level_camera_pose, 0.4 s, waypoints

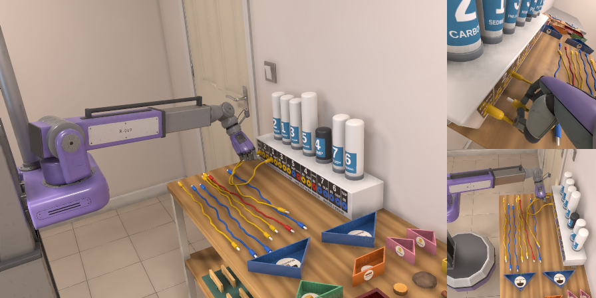R 38 735 1643, 17 94 30, 41 21 -89, 0, tips 18 37 105, 19 58 103, 7 32 70, -8 29 65, -17 30 57. Base. Camera 767, -4 38 92, 99 11 0
R509684661517594530541521411000t500500500i500500500m500500500r500500500l500500500 B500500500

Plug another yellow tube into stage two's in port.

R512684662512595529542521412001t503527477i506476478m500500501r500500499l501500502
